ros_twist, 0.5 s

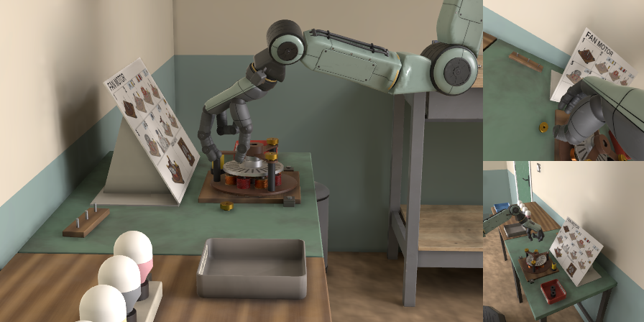R 620 59 121, 0 0 -100, 90 -43 0, 38, tips 19 28 149, 31 84 150, 8 84 150, -14 48 80. Base. Camera 529 1663 511, 4 -97 -25, -100 -4 -1

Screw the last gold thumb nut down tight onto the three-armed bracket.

twist: {linear: {x: 0.001, y: 0.000, z: -0.094}, angular: {x: -0.01, y: 0.00, z: 0.01}}
gripper: {position: 0.037}
thumb: {thumb_x: 0.000, thumb_y: 0.000, thumb_z: 0.000}
index: {index_x: 0.000, index_y: 0.000, index_z: 0.000}
middle: {middle_x: 0.000, middle_y: 0.000, middle_z: 0.000}
ring: {ring_x: 0.000, ring_y: 0.000, ring_z: 0.000}
cmd_vel: {linear: {x: 0.000, y: 0.000}, angular: {z: 0.000}}
